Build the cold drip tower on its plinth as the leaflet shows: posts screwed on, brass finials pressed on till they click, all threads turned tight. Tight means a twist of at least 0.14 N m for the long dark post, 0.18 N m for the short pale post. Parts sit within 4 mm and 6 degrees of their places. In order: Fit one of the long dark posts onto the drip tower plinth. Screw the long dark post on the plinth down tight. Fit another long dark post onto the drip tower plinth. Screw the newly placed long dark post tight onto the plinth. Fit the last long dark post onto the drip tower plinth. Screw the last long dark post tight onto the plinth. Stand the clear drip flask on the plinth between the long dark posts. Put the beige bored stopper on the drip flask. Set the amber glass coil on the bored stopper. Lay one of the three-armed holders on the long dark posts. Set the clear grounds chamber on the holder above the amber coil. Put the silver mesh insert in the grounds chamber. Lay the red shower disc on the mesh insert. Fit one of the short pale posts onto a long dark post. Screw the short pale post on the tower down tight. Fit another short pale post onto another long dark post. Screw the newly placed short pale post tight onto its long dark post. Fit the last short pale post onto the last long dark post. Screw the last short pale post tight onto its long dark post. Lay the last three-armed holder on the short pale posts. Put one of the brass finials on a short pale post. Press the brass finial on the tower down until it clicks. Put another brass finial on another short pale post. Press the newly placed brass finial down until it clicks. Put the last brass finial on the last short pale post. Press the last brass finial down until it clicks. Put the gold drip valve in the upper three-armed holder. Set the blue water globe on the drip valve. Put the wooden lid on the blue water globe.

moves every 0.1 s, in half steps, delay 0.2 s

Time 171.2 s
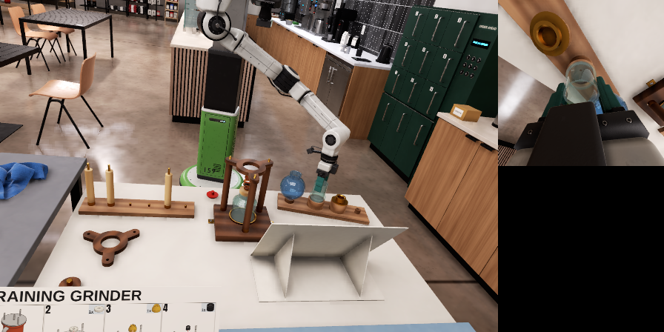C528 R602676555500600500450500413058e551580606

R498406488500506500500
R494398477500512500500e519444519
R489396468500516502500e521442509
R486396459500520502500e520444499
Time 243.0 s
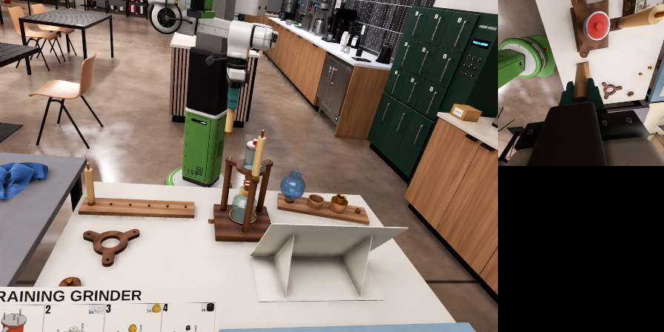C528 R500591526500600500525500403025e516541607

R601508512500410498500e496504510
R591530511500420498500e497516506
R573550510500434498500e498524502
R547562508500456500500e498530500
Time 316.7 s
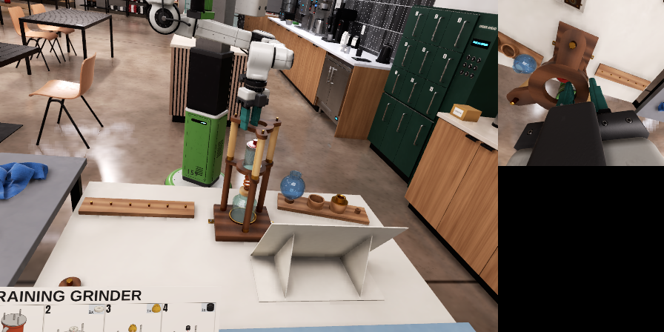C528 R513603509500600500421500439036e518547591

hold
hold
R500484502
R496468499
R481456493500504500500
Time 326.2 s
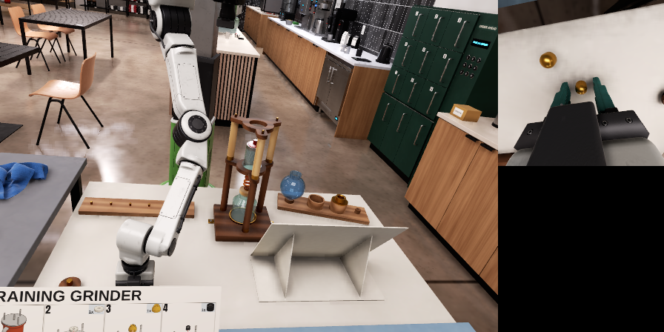C528 R448705412499600501401499483046e471597475

hold
hold
R500500500500500500461
hold
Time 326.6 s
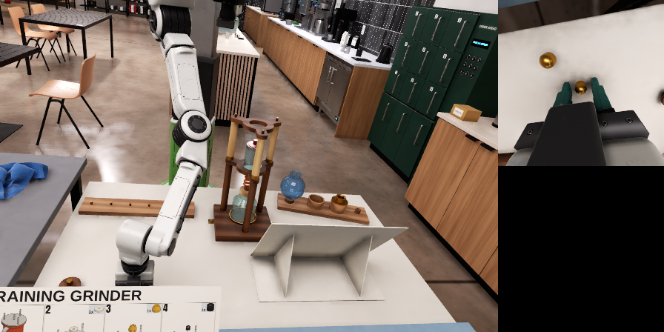C528 R448705412499600501401499483035e471597475

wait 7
R500500502
hold
hold
hold
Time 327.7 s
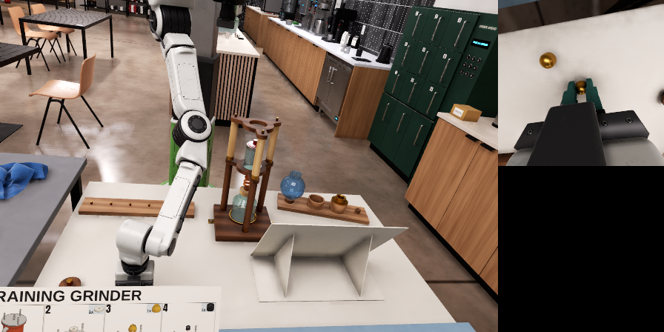C528 R448705412499600501401499483021e471597475

R500486502e516490499
R500464502
R502434498
R504410501
R510396504e570456507
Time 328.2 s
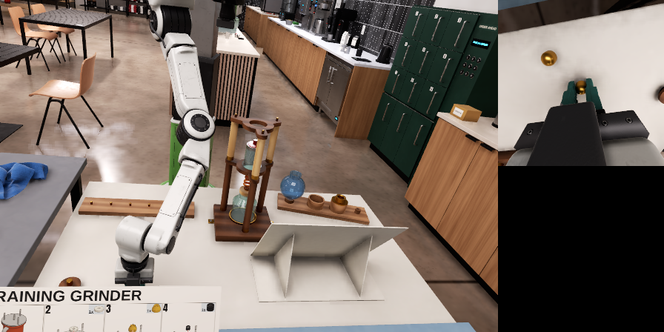C528 R448701413499600500401500483021e475596475

R517392505
R523394508
R529394511
R536396514e562450518
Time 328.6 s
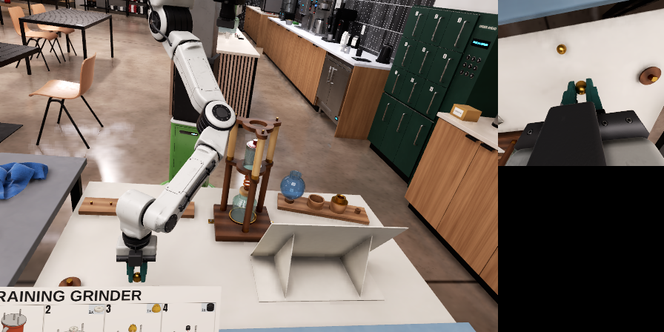C528 R449681413500600500401500483021e489587477

R544400517e562446520
R549404520500502500500
R553406523
R556410527
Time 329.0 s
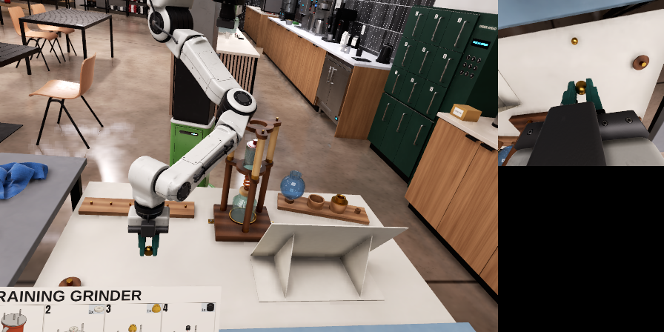C528 R457659416499600500401500483021e503577481

R560412530e550450539
R563416535502502500500
R565420539
R566424543
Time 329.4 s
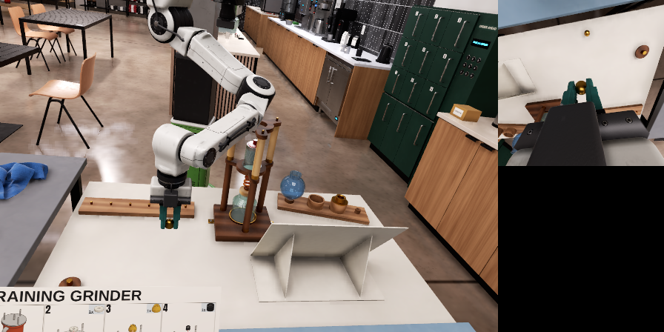C528 R469640422500600500401499484021e515567490

R568426545
R567430551e538454565
R564432555500502500500
R563436561
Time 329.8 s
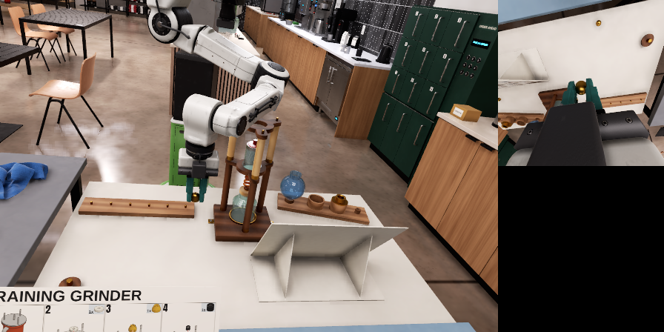C528 R483623431499600500401499485021e524558502

R562440565
R561444571502502498500
R559446574e517462586
R554448578e512462591
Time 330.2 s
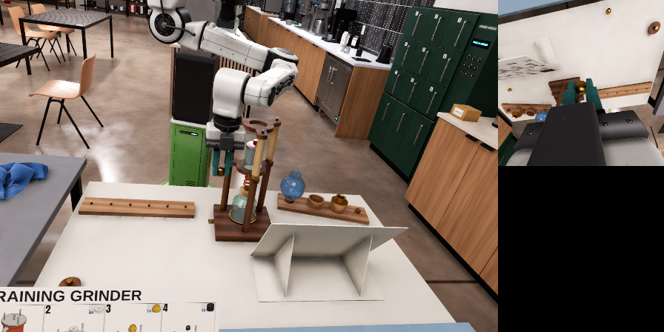C528 R497609443499600500401499486021e531550519

R552452581e505468594
R549456587500502500500e498476601
R546460591e491480604
R542464594e484480601
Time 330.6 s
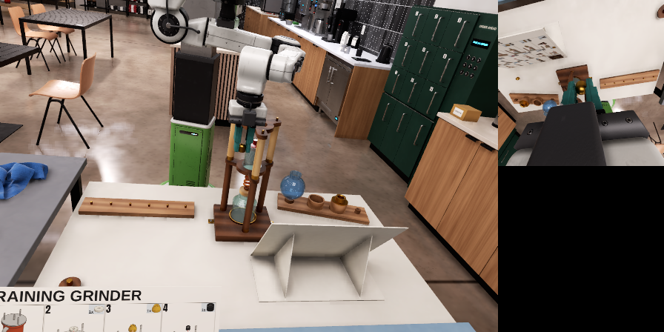C528 R509598460500600500401500487021e534542539

R536472593e478484598
R529480586502502500500e476488587
R523488573e476494573
R514496549e481498552
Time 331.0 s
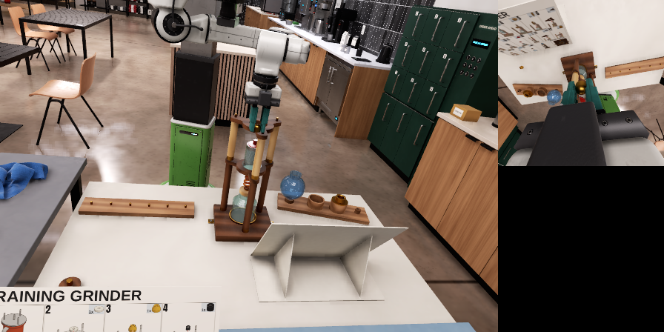C528 R518591480500600500401500488021e531539561

R508504528e489502531
R502506512
hold
hold
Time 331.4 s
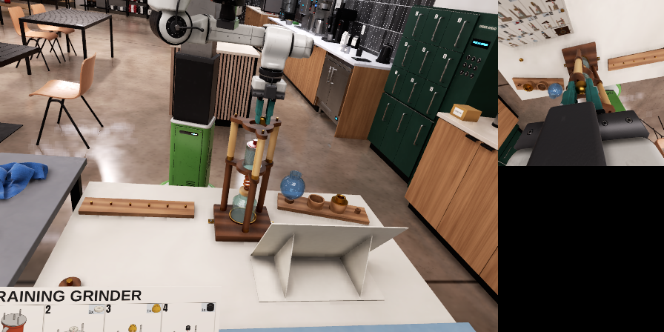C528 R522590491500600500401500489021e527538573

hold
hold
R507508505
R512516512
R510520512
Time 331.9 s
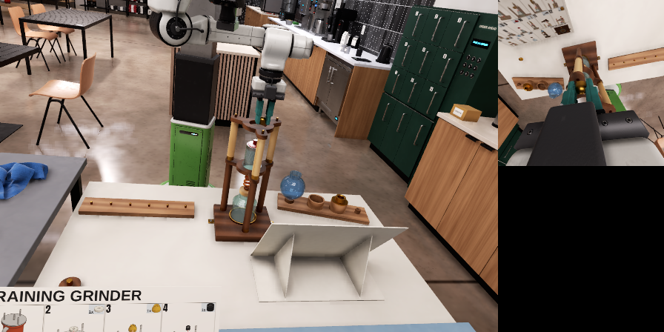C528 R522590492500600501401500489021e527538573

R507520507498500500500
R504522503e495510505
R500522502e497506506
R500520500
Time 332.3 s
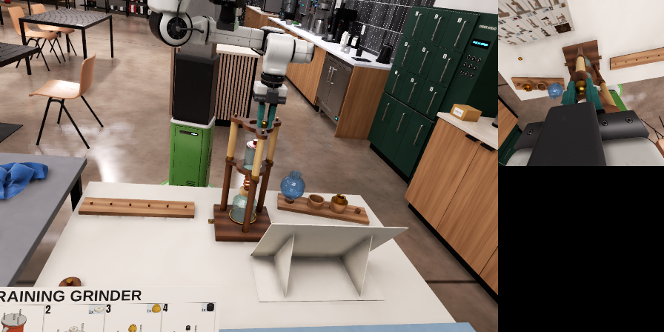C528 R524594494500600500401500488021e525541576

R500518500
R500508500
hold
hold
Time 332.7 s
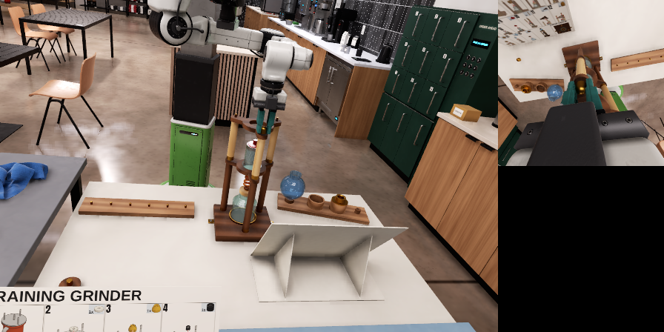C528 R524599494500600500401500488021e525543576

R500502500500500500510
hold
hold
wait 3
R500492500
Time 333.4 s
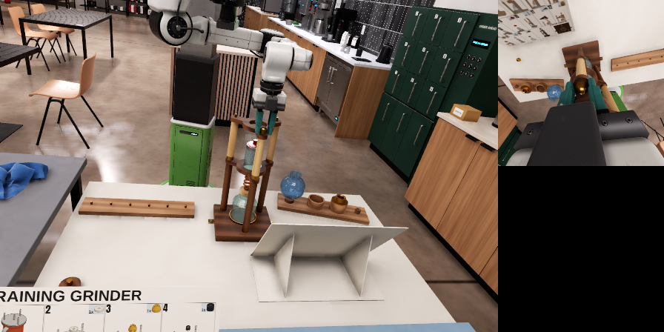C528 R524599494500600500401500488031e525543576

R500478500
R500470502
R498472502
R498480500
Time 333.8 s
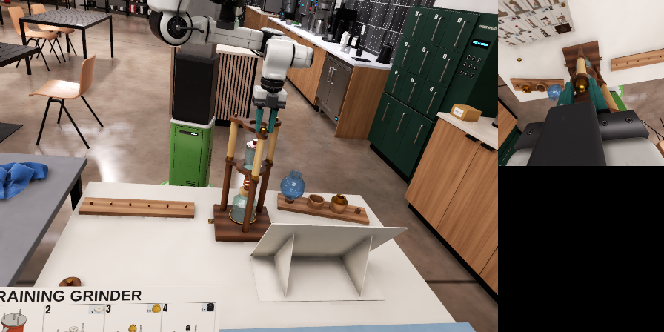C528 R524596494500600500401500488031e525542576

hold
R500498500
R500500500500500500469
hold
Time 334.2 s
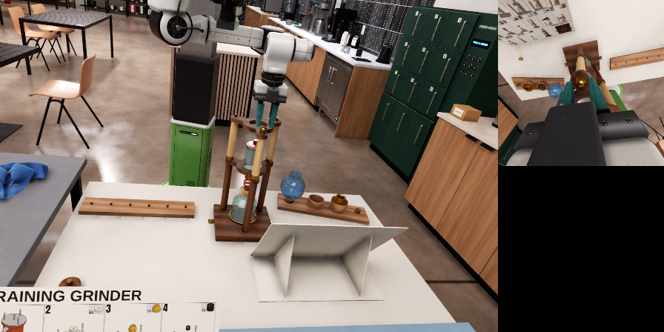C528 R524593494500600500401500488031e525540576

hold
hold
hold
hold
hold
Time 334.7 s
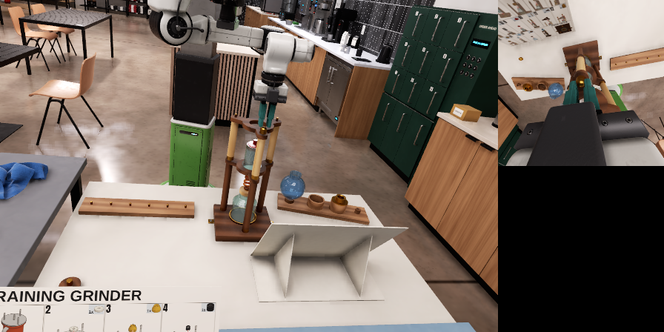C528 R524593494500600500401500488010e525540576

hold
hold
R500506502
R500512500
R500516500
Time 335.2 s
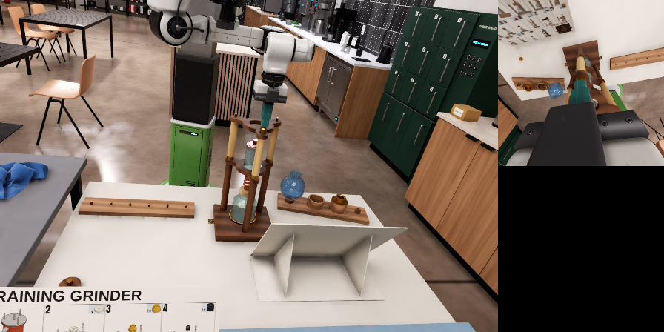C528 R524593494500600500401500488000e525540576

R500520500
R500526500
R500528500
R500530500
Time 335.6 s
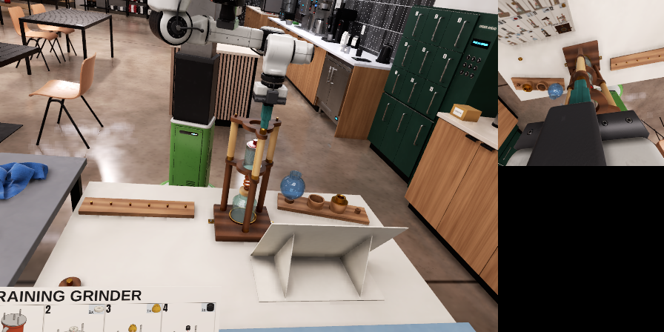C528 R524594494500600500401500488000e525541576

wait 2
R500518500
R500508500
R500500500
R500492500500500500532e500488500
hold
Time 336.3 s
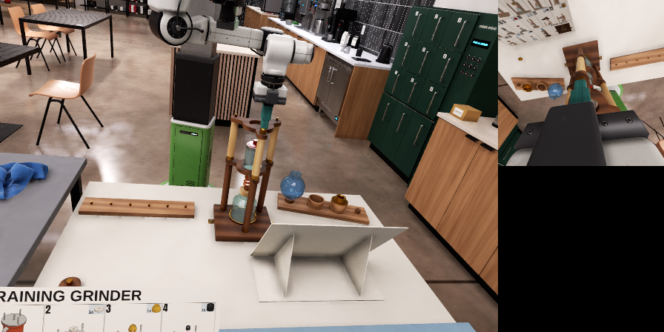C528 R524594494500600500401500488000e525541576

R500494500
hold
hold
R500500500
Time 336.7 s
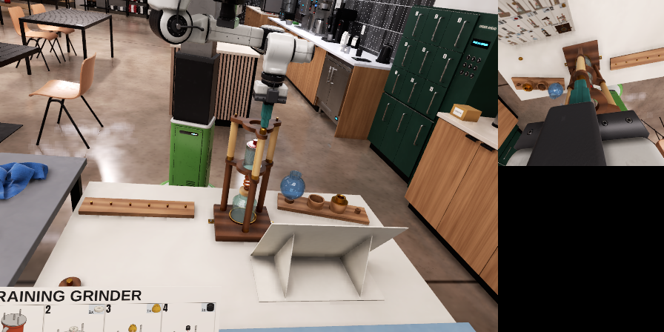C528 R524593494500600500401500488000e525540576

hold
hold
R500502500
R500512500
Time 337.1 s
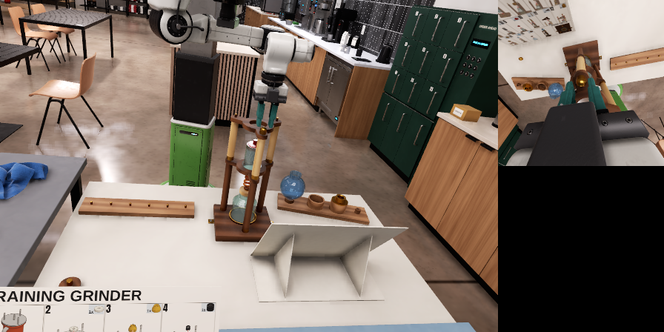C528 R524593494500600500401500488032e525540576

R500524500
R500526500
R500522502
R498512502
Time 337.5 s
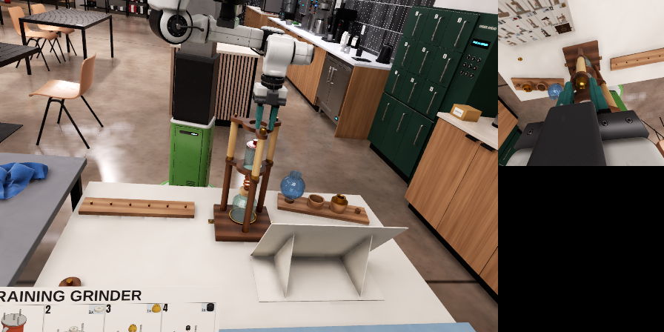C528 R524596494500600500401500488032e525541576

R498504500
hold
R500500500500500500468
hold
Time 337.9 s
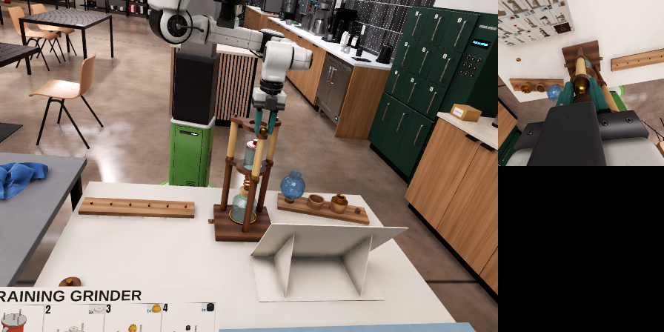C528 R524599494500600500401500488032e525543576

hold
hold
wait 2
R500498500
R500496500
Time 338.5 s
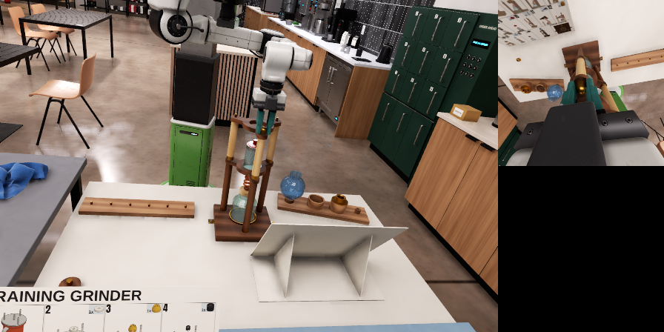C528 R524599494500600500401500488021e525543576

R500492500
hold
hold
hold
R500494500
R500498500500500500517
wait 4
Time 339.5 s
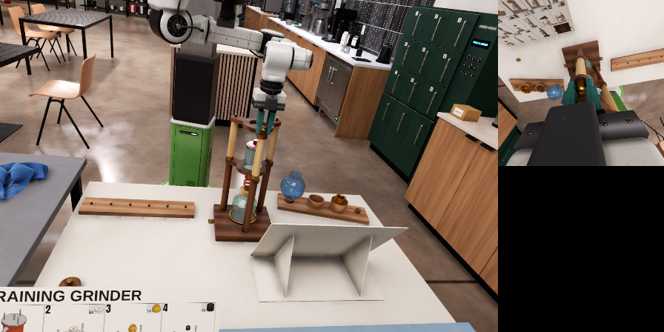C528 R524599494500600500401500488025e525543576

hold
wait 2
R500484500
R500466500
R500456500
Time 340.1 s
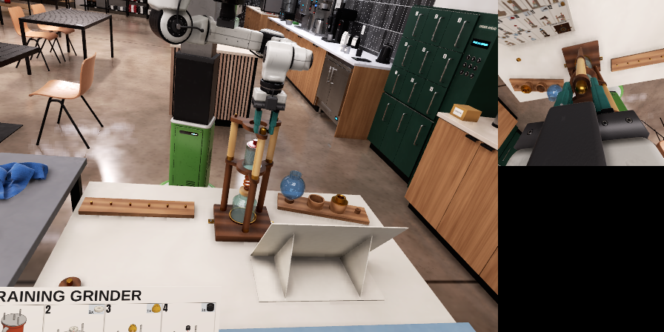C528 R524599494500600500401500488038e525543576

R498456498e503472496
R495472479e511476480
R493494456500502500508
R488516427
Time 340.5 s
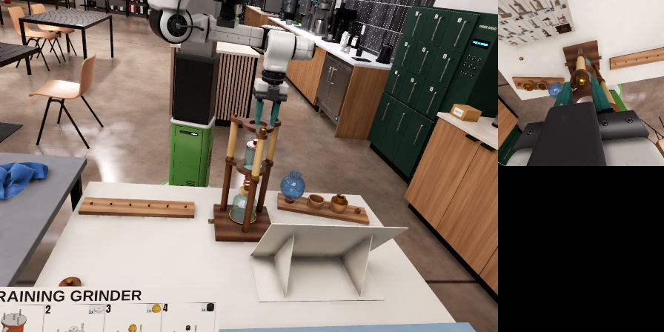C528 R524590494500600500401500488038e525539576

R484528408500502500500
R478542401e527522397
R473546402500502500500e520522400
R469546404498502500500e512524399
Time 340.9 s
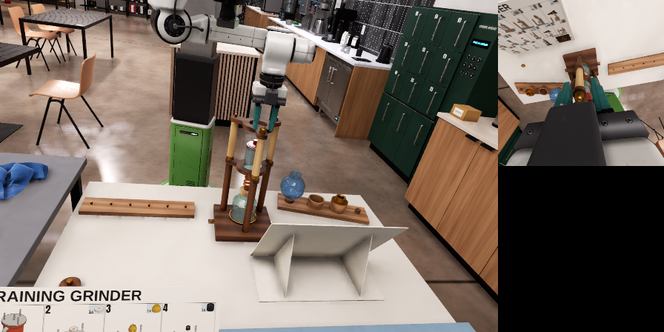C528 R522593479500600500401500490038e531539561

R465548405498502500500e506524400
R458546406498502500500
R456544408
R450542409498502500500
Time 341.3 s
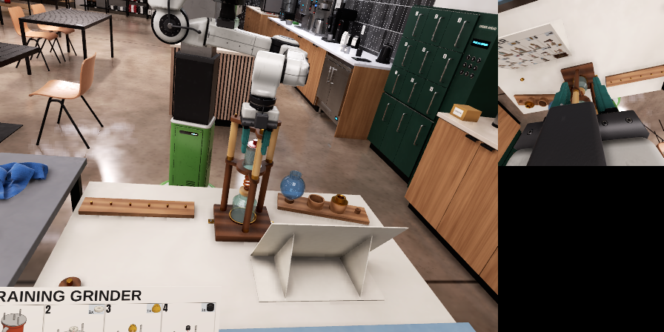C528 R515603459499600500400499491046e534544539

R445542412500504500500
R441542415e475520403
R438540417498502500500
R434540420498502500500
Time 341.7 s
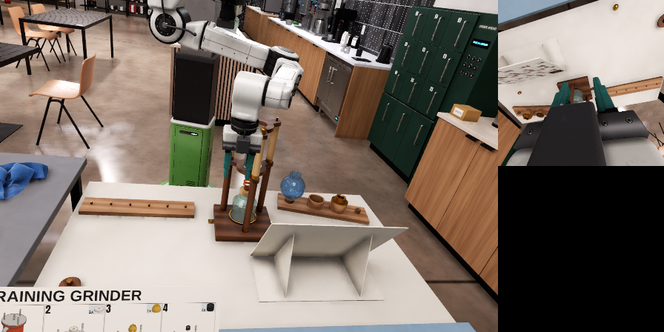C528 R504612439499600500400499493046e531551517

R429540426498502500500
R424540429498504500500
R422542433e450520419
R419546436e446518422
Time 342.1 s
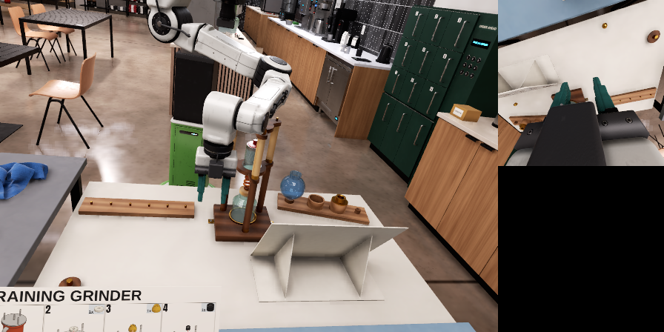C528 R490621422499600500400499494046e523556498

R420550441500502500500
R423558447
R428570456498502500500
R443584466
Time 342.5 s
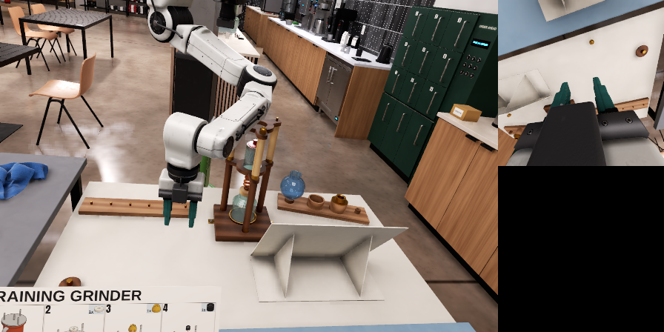C528 R473631408499600501400499496046e511561481

R459596477e448544473
R478604488e454546484
R492606497e460550496
R500594500e465546500
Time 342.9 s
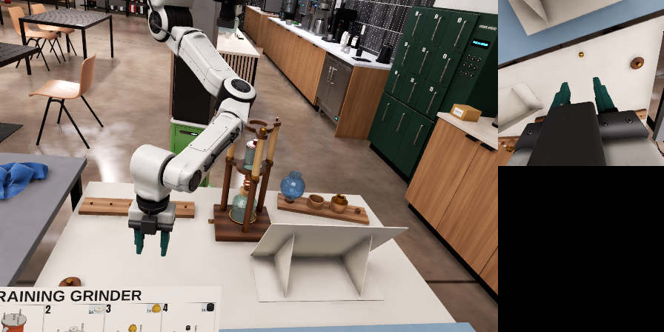C528 R460649401500600500400500497046e498570471

R502578500e468536499
R502552500
R502532500
R502514500
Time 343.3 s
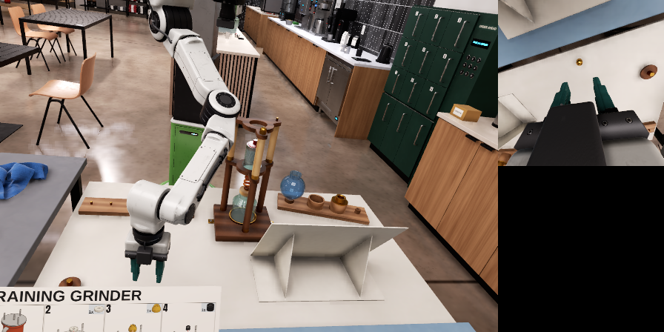C528 R459670400500600500400500497046e489579470

hold
hold
hold
hold
hold
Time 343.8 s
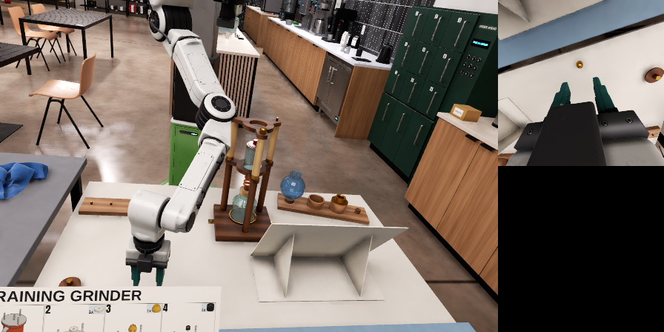C528 R459674400500600500400500497046e487581470

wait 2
R500502500
R500516500e500516498
R500532500e500534498
R500546500e498546500
R500552500e494548499
R498548500e496546499
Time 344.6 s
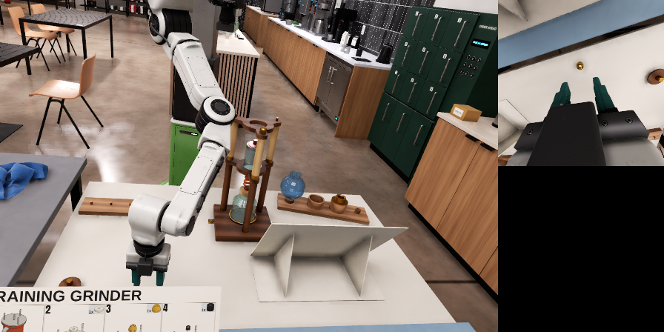C528 R460678400500600500400500497046e487585470

R498542500e498544500
R500538500e500540500
R500532502e504536501
Re508522499
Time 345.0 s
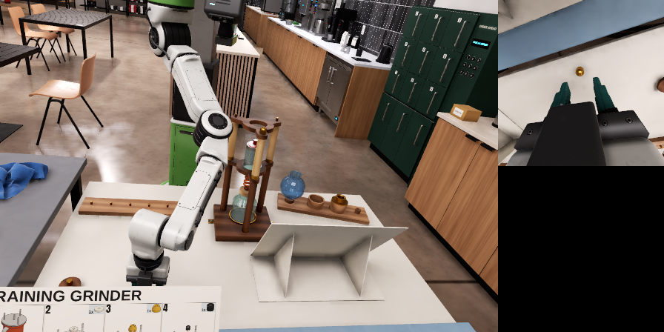C528 R459688400500600500400500497046e486595470

R500502500
hold
hold
hold
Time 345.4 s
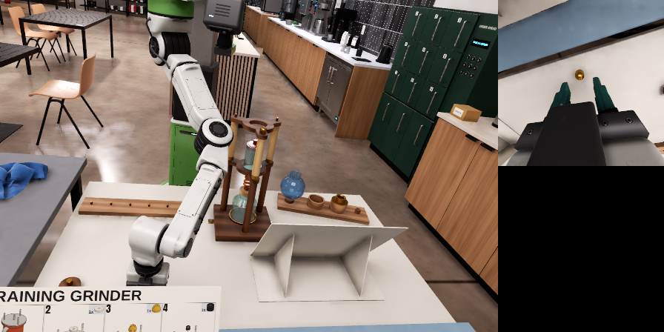C528 R459692400500600500400500497046e487599470

R500492500500494500500
R502486500500488500500
R502494500500486498500
R500510502502488498500
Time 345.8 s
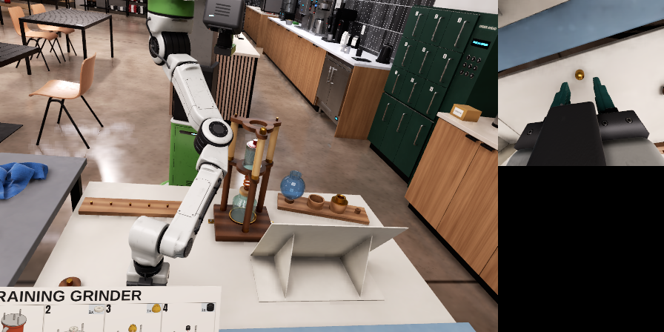C528 R459692400500600500400500496046e487599470

R498512502
R500504500500498500500
hold
hold
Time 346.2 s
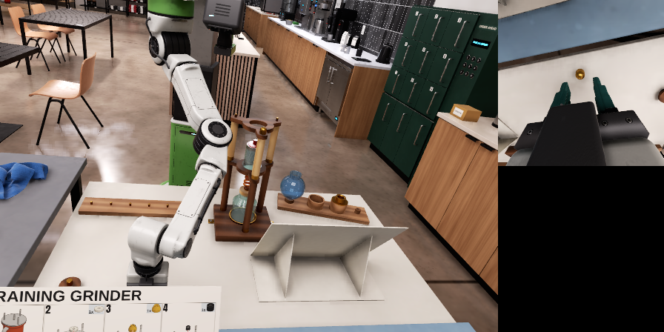C528 R459692400500600501401500488046e487600470

hold
R500514500
R500530498
R500546498500500502500
R502552498
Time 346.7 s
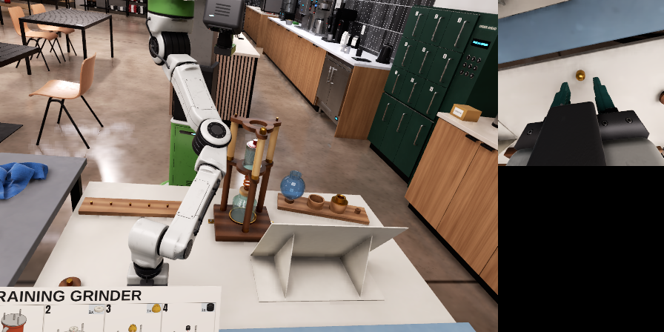C528 R460694400500600500401500487046e486600470

R502544498
R500528498
R502512498
R500502500498500500500
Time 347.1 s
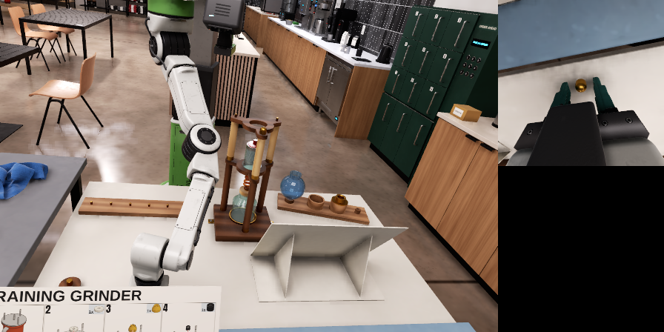C528 R460704399499600501401499487046e479605469

hold
R500500500500500500460
R500500500500500500460
R500500500500500500460
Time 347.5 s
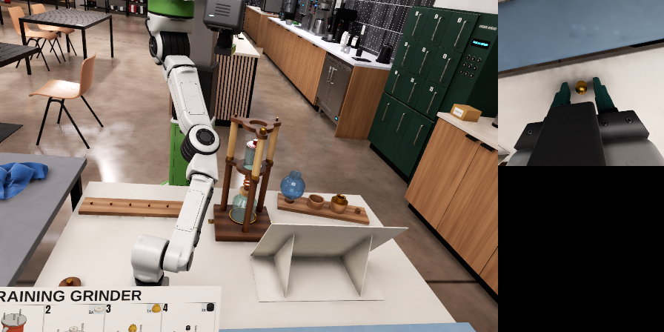C528 R460705399499600500401499487046e478605469

hold
hold
R500498502500500500463
hold
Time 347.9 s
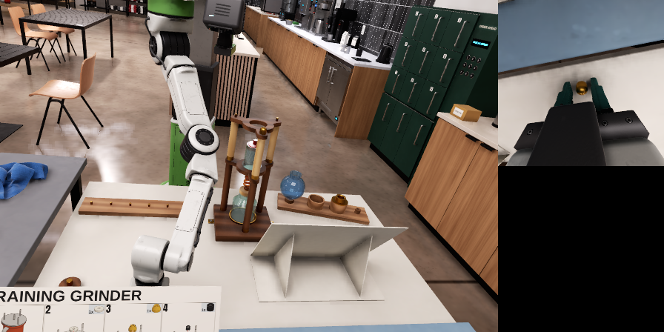C528 R460705399499600500401499487032e478605469

hold
hold
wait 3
R498484500
R498464500
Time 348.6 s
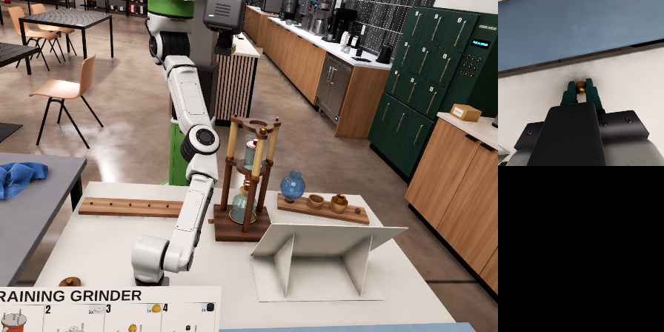C528 R460705399499600500401499487021e478605469

R493436505500504500500e546470505
R482414513500510500500
R470404522500516500500
R459406530502520500500
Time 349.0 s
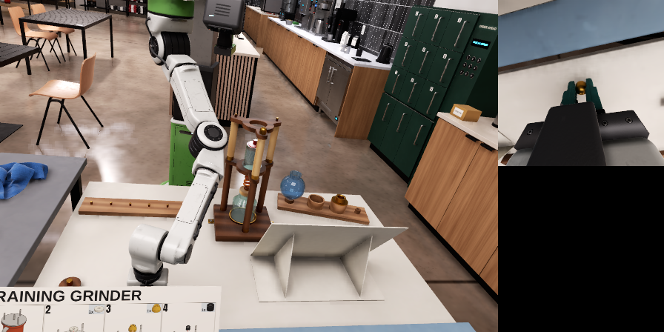C528 R459695400500600499401500489021e484602470

R452408535502524500500e536458500
R448410536502528500500
R445412538502528500500
R443414539502530500500
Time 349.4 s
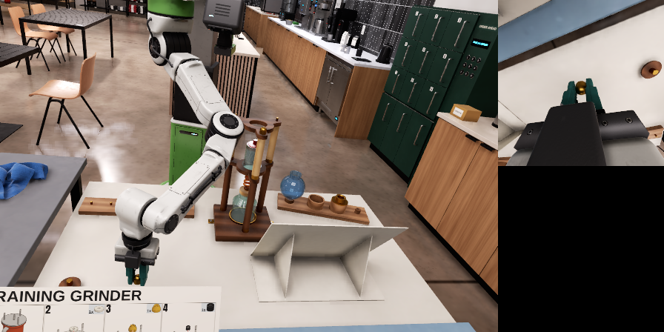C528 R450675406500600499400500505021e494594472

R441416541502530500500e510458487
R441416541500530500500e505456483
R441416541500530500500e501458482
R438418543502532500500e493462479
